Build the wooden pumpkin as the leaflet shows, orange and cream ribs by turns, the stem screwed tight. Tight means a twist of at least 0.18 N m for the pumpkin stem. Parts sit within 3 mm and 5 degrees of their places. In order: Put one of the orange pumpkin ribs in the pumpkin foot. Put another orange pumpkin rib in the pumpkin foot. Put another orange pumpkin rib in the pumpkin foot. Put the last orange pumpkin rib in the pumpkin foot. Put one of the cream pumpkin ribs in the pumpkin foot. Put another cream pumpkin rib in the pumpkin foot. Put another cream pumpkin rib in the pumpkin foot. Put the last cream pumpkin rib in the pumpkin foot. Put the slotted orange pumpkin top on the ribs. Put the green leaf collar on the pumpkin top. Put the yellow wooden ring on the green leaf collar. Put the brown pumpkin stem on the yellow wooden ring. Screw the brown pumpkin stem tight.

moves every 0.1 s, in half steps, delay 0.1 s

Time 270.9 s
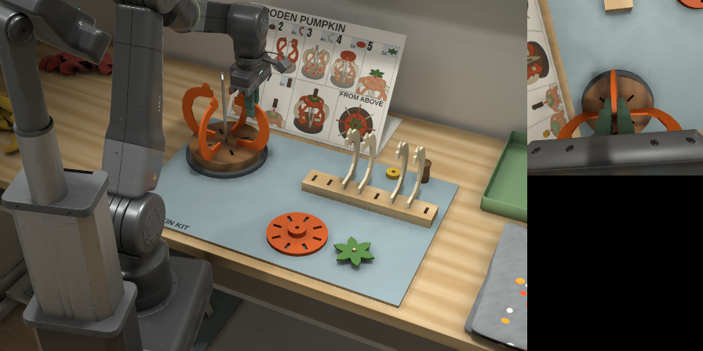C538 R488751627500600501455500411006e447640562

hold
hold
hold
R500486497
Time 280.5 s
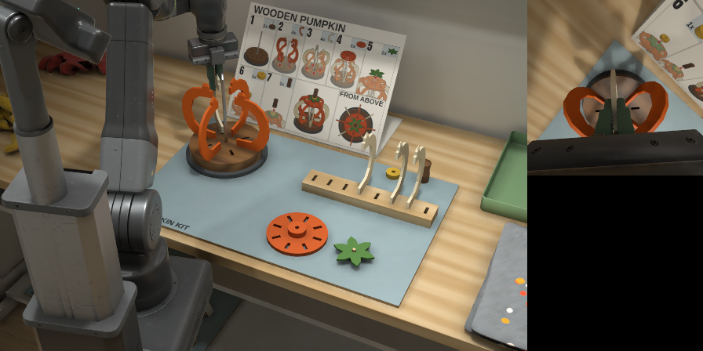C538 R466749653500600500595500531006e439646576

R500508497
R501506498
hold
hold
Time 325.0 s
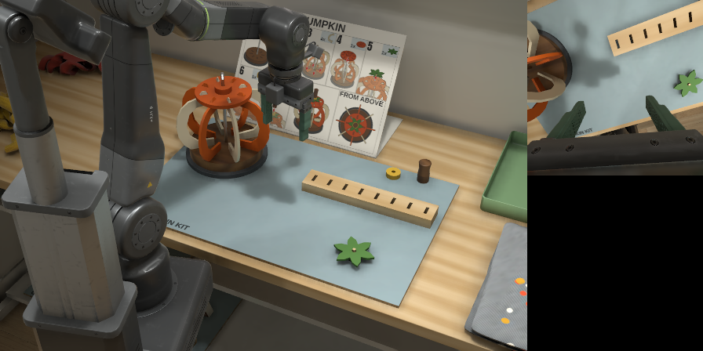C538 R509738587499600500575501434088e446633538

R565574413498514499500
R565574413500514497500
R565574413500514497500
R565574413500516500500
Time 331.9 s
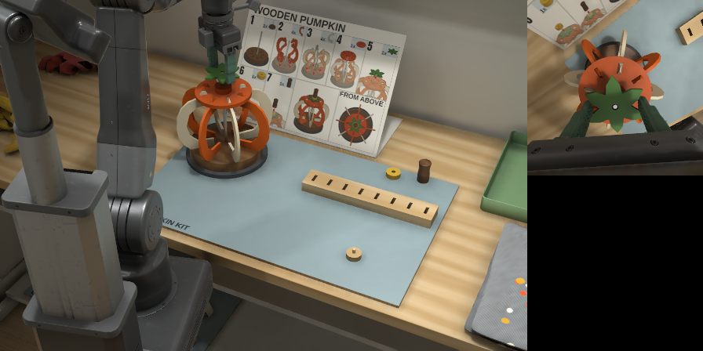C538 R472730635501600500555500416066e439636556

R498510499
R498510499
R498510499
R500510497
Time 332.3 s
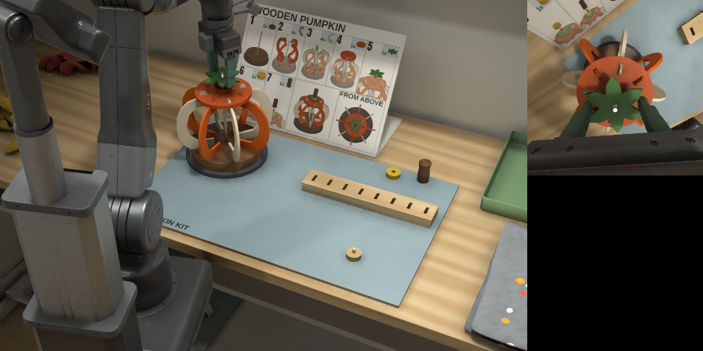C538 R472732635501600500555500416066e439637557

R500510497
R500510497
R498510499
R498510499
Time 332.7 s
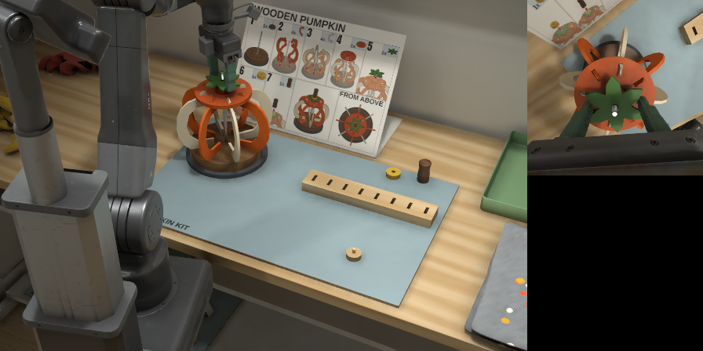C538 R472735635501600501555500416066e439637557

R500510497
R500508497
hold
hold
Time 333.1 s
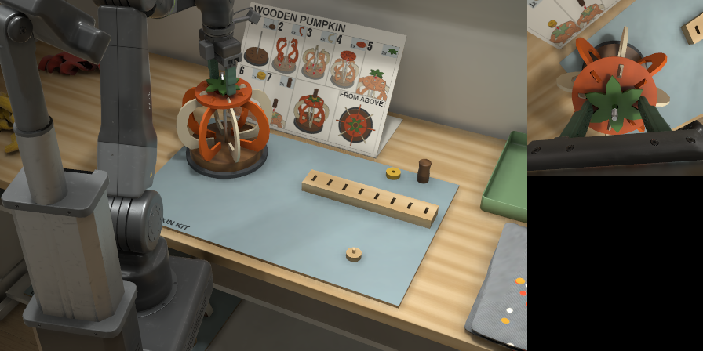C538 R472737635501600500555500416066e439637558

R500500500500500500517
hold
hold
hold
hold
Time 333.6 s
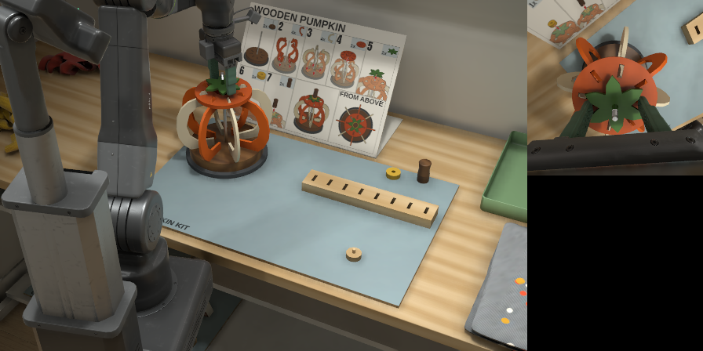C538 R472737635501600500555500416071e439637559

R500498497
R500494497
R498476499
R500454497
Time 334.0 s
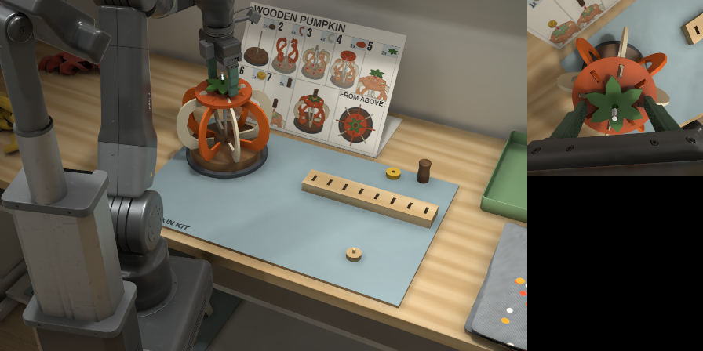C538 R472736635501600500555500416083e439637558

R507432495500498500500
R521418494500496500476
R558428485500494500500
R599452475500492500500
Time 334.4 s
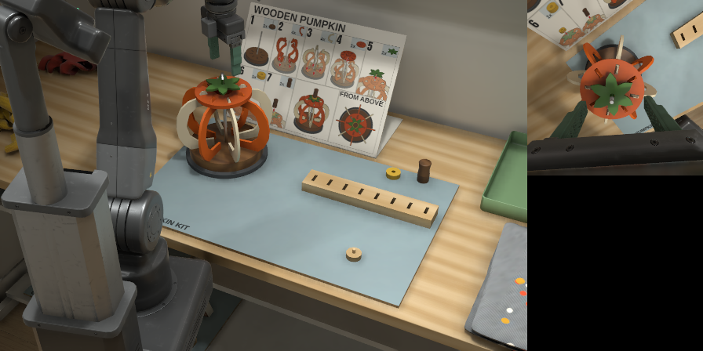C538 R476721635501600501557500418083e439636554

R618490470499492502500
R621528470499492502500
R616554473498494499500
R610566474500494497500
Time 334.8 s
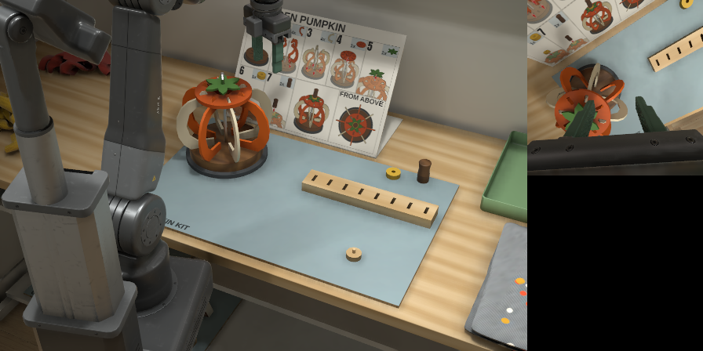C538 R501722629500600500561500421059e447637556

R605574474
R603576473500496500500
R602578474500496500500
R600580476501496498500
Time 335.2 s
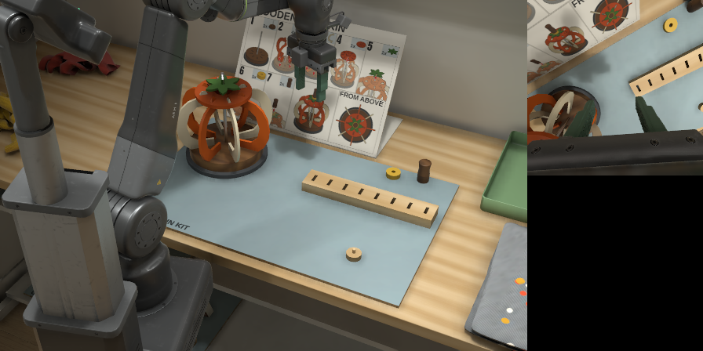C538 R525738623499600500564500423059e460643563

R596580475500496497500
R596580475
R596582478500496500500
R596582478
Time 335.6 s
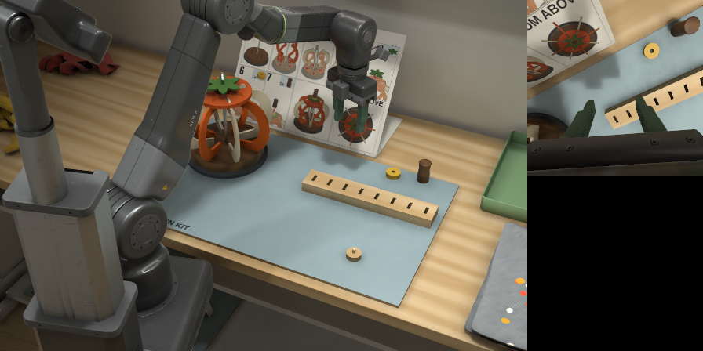C538 R547756618500600500566500425059e477653570

R592580477500496497500
R583576477
R564562484501498498500
R542544489
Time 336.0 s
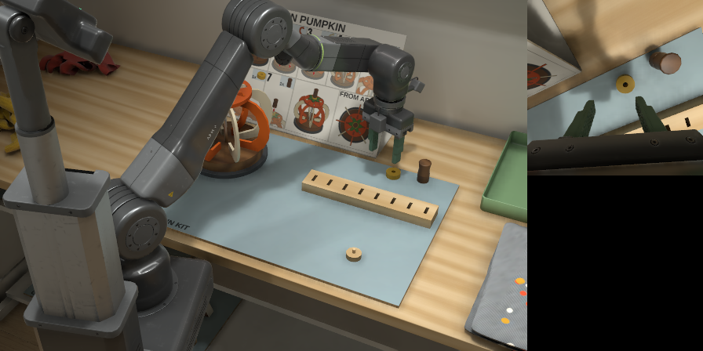C538 R567773614500600500568500427059e494668575

R519522493
R505506497
hold
hold
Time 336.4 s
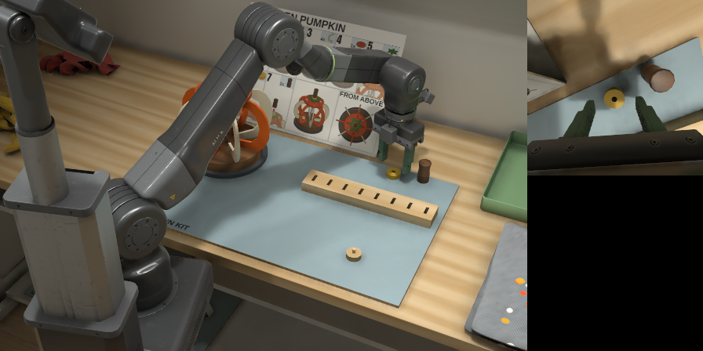C538 R571778612500600500568500427059e499673576

hold
hold
R497496500
R496496502
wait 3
R497512497500498500500
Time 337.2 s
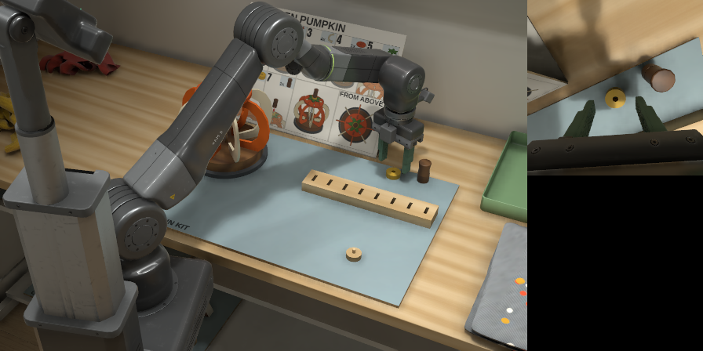C538 R571778613500600500568500427059e499673576

R497526497
R498530499
R498526499500500500460
R497514497500500500460
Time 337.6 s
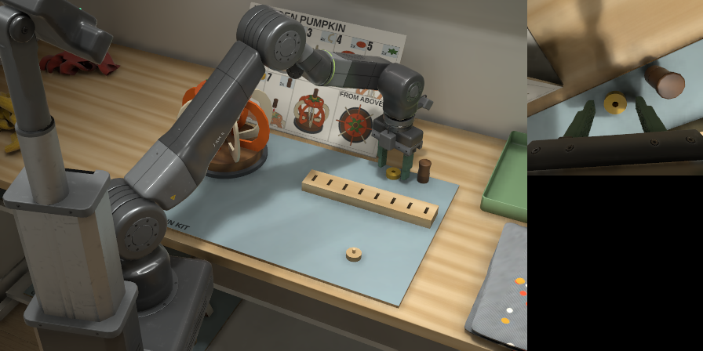C538 R571783613500600500569500428059e500675577

R498502499500500500460
hold
R498498499500500500460
R498498499500500500467
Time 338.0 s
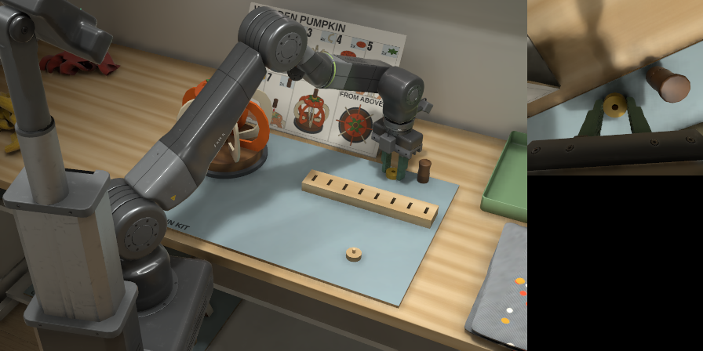C538 R571785613500600500569500428033e501676577

R498494499
R496476499
R489452501
R469424505
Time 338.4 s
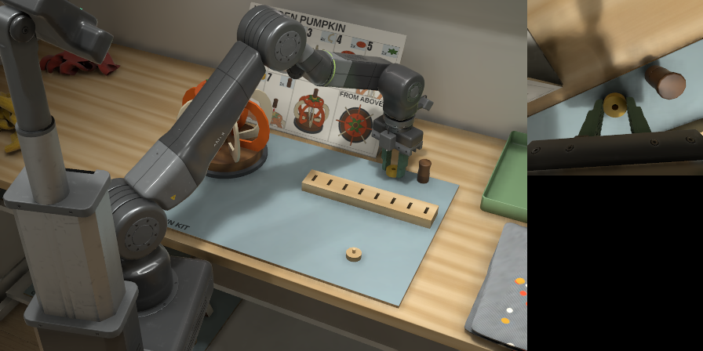C538 R570781613500600500569500428033e500675577

R447406509
R426402515
R412408519
R404414522500500500500
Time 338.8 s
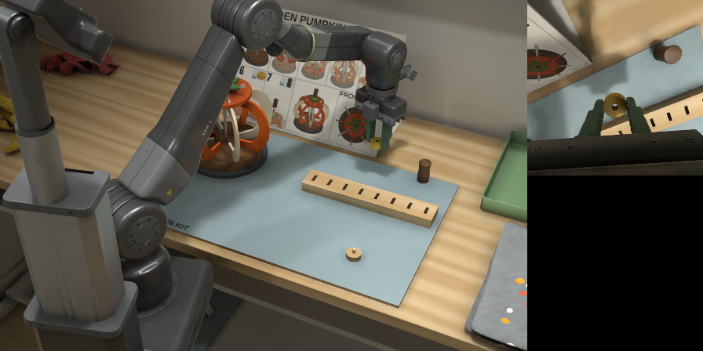C538 R558762616500600500569500428033e489663573

R402416521
R399420521
R397422521
R397424521
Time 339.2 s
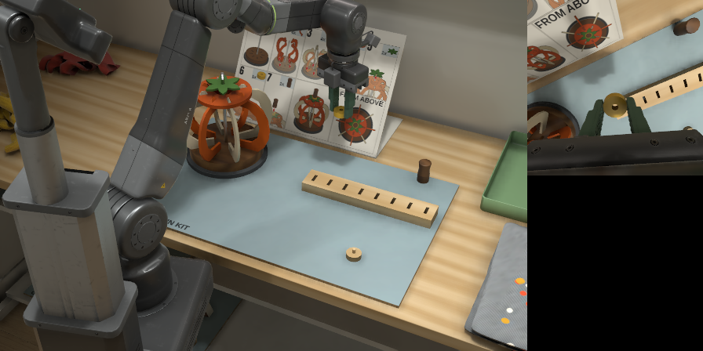C538 R536744621501600500569500428033e472650568

R397426521
R395426523
R395428523
R392430523
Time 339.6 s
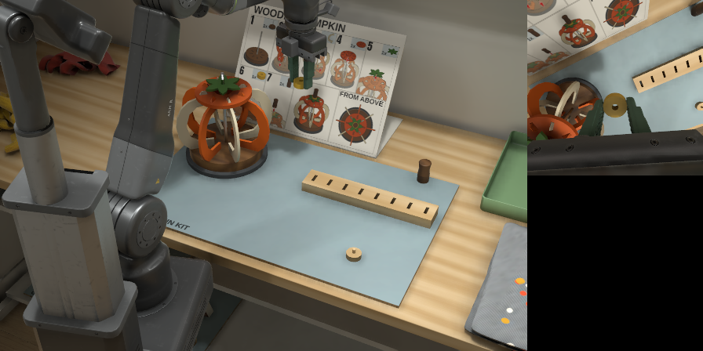C538 R514728626501600500569500428033e456641561

R390436523
R383452525
R380474525
R390510523
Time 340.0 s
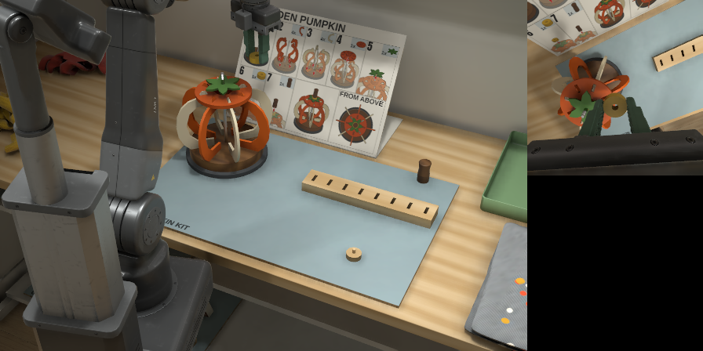C538 R489716632501600500569499428033e444636554

R408540521
R443548514
R475540505
R493522499
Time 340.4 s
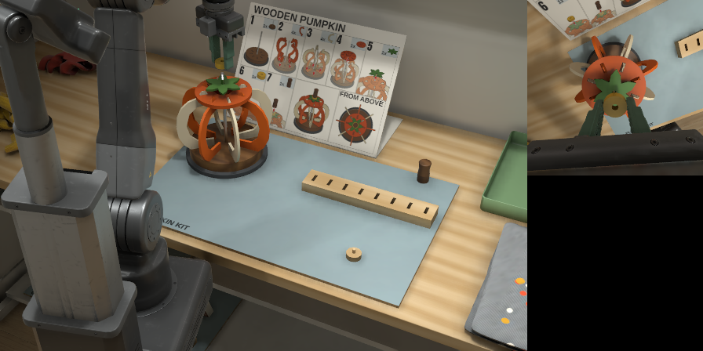C538 R472723635500600500569499428033e439636554

hold
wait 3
R501500498
R503500497
hold
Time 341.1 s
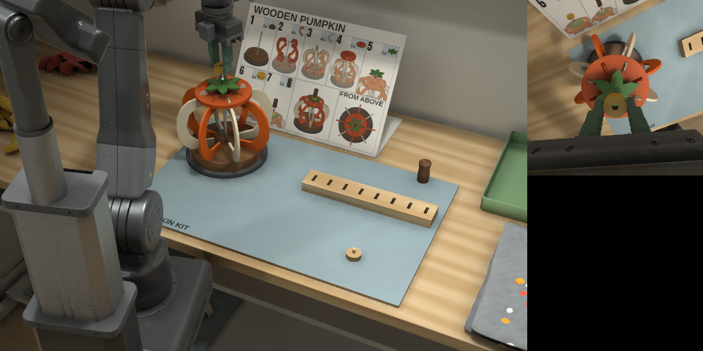C538 R472725636500600500569500428033e439636555

hold
hold
R498502499
R498506499
R498510499
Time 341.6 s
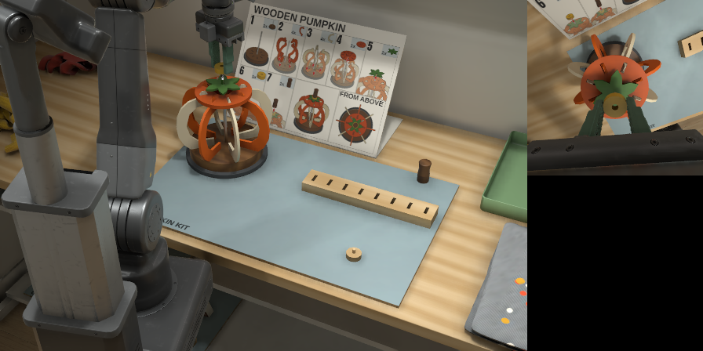C538 R472726635500600500569500428033e439636555

R500510497
R500510497
R500510497
R498510499
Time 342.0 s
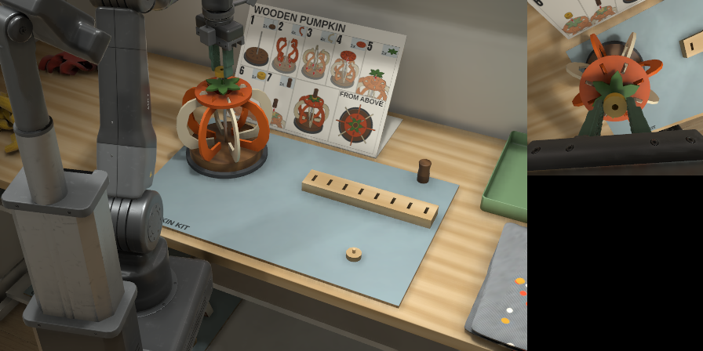C538 R472728635500600500569500428033e439636556

R498510499
R498510499
R500510497
R500510497
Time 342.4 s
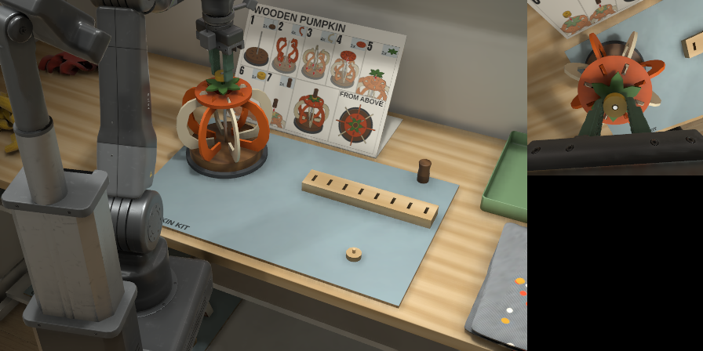C538 R472731635500600500569500428033e439637556

R500510497
R498510499
R500510500
hold
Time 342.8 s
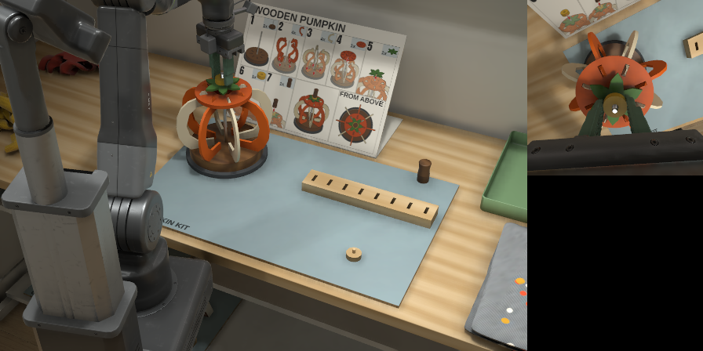C538 R472733635500600500569500428033e439637557

R500502497
hold
hold
hold
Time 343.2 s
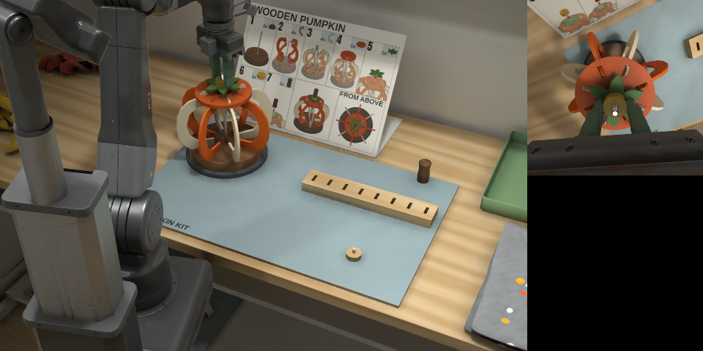C538 R472734635500600500569500428033e439637558

R498500499500500500518
hold
hold
hold
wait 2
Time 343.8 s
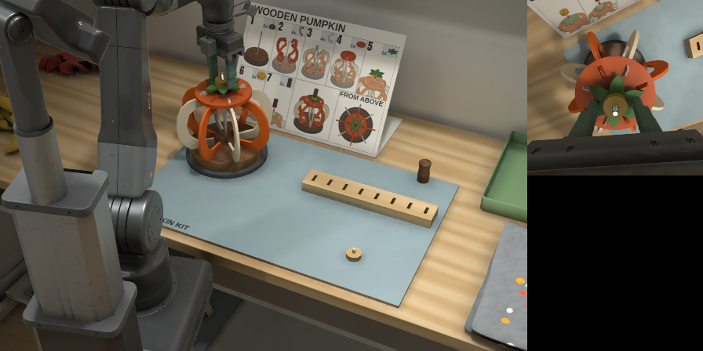C538 R472734635500600500569500428051e439637558

R500486497
R500466497
R508444497
R522426493500498500500
R550426485500494500504
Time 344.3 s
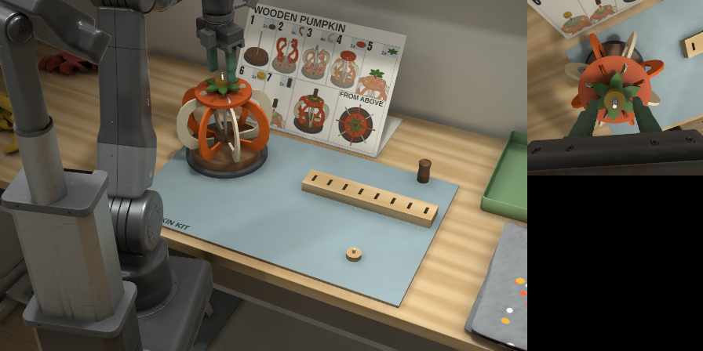C538 R472728635500600500569500428051e439636555

R586444477500490500500
R611476472500488500500
R620510472500488500500
R617534472500490500500
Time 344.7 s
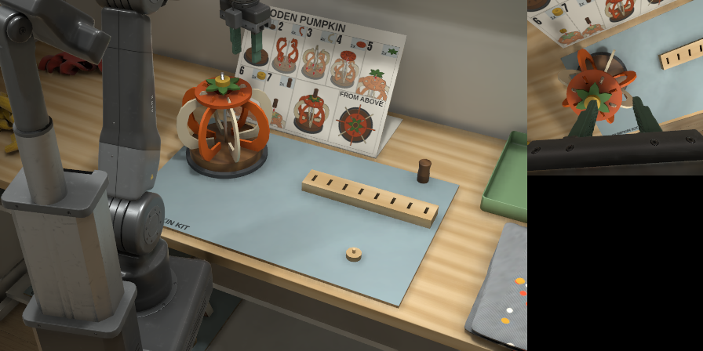C538 R490716631500600500574500432054e444636554

R613546471498490499500
R610550471500490497500
R609554473501490498500
R607556474501490498500
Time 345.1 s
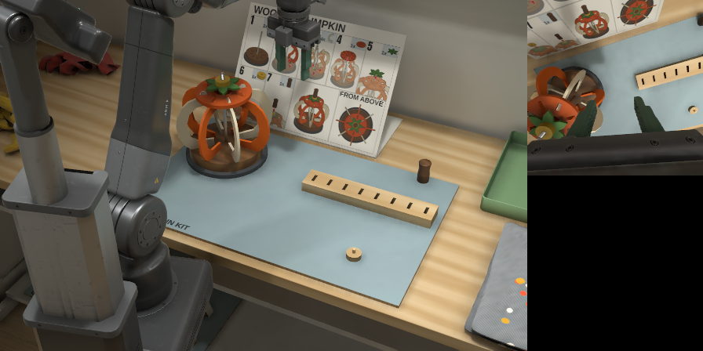C538 R515725625499600500579500439055e455640560

R606558473498490499500
R605556474500492497500
R605558474501492498500
R603558473501492498500
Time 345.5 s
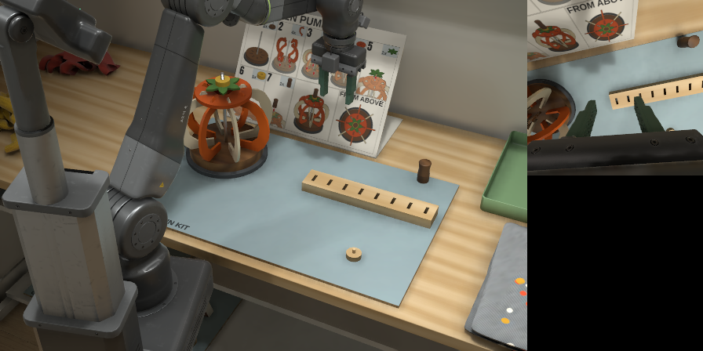C538 R539738620500600500583500444055e470648566

R603560473498492499500
R603560473498490499500
R602560474501490498500
R599558475501492498500
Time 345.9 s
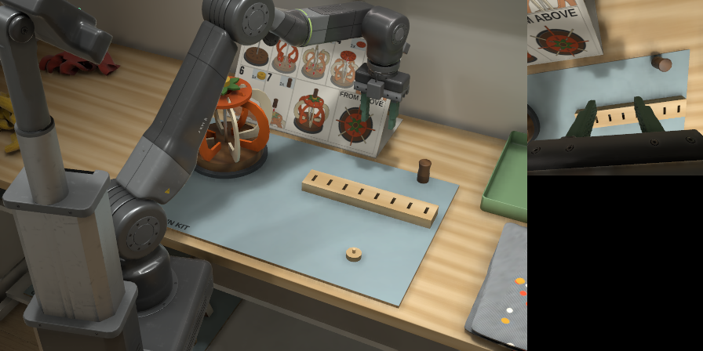C538 R563752614499600499587500450055e488660571

R595558476500492497500
R579552479500494497500
R556540485501496498500
R531522492
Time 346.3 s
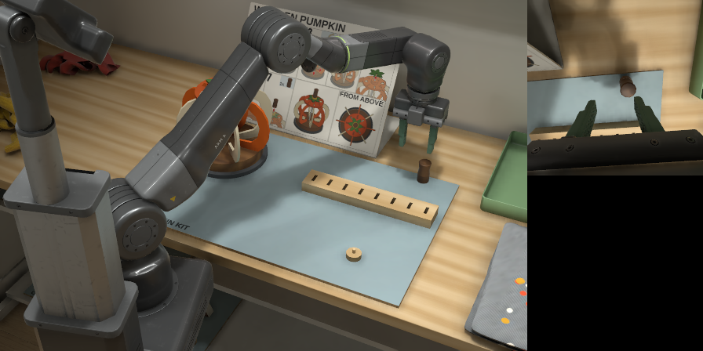C538 R583765609500600500590500456055e503676573

R511508496
hold
hold
hold
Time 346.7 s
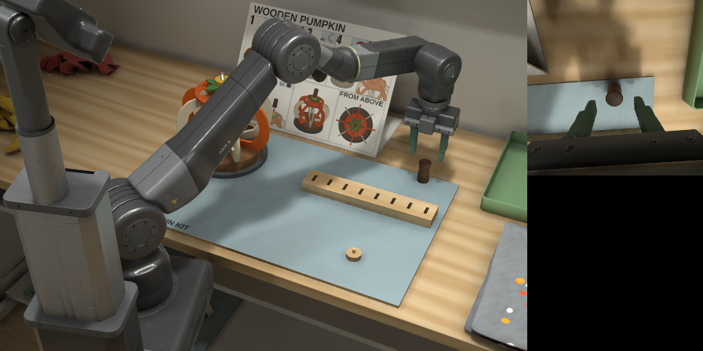C538 R588768608500600500590500456055e507680573

hold
R496496499
R494496500
hold
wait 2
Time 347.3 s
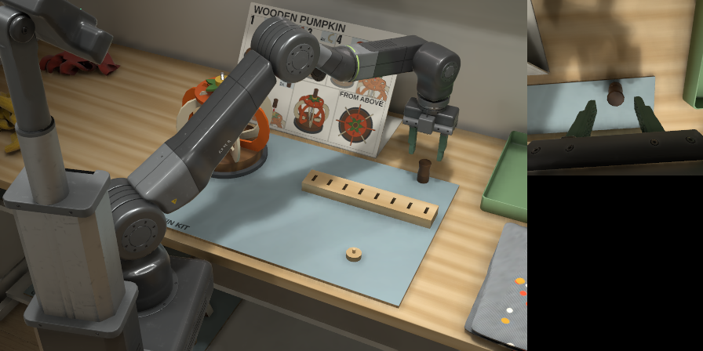C538 R587768609500600500590500456055e506679573

R497514497
R497530497
R500548497500498500500
R500558497
R498552499
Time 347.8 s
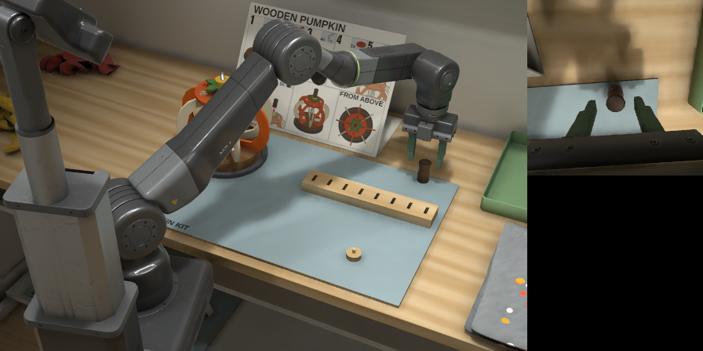C538 R587774608500600500590500457055e508682574

R497534497500500500460
R497516497500500500460
R498504499500500500460
hold
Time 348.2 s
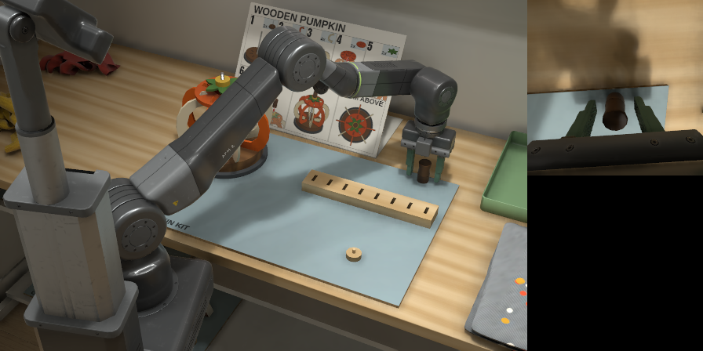C538 R587783608500600500590500457055e510685575

R497498500500500500462
hold
R497494497
R497480497500496500500
